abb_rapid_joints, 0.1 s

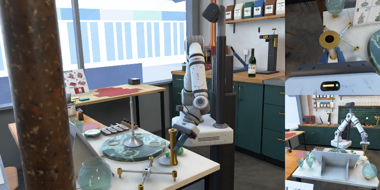R joints -80 31 108 -78 36 118, 296 573 123, 64 33 -69, 45 -89 0, 26. Torso joints 399. Base. Camera 495 1560 557, -8 -98 -20, -99 9 -5
MoveAbsJ [-79.5,30.8,108.4,-78.4,35.9,118.1], vmax, fine, tool0;
g_MoveTo 25.5;
Set_torso [399.0];
Set_base [0.0,0.0,0.0];

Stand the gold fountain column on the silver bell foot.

MoveAbsJ [-77.4,23.9,111.1,-72.1,38.1,111.6], vmax, fine, tool0;
g_MoveTo 0.2;
